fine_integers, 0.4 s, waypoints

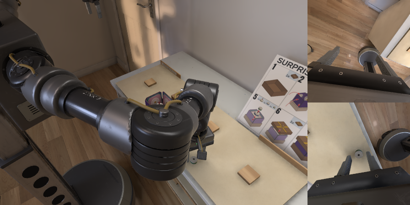R 359 -548 49, -1 0 -100, -90 43 1, 45. L 564 386 296, 0 0 -100, 0 -100 0, 110. Camera 27 -799 693, 44 59 -67, 74 -66 -10
35880,-54786,4920,16785,-26494,-56,4493,56440,38619,29648,31414,-2,10,11000

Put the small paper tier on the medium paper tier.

35853,-54848,3124,16801,-26508,-46,4493,56436,38637,29642,31415,0,2,11000
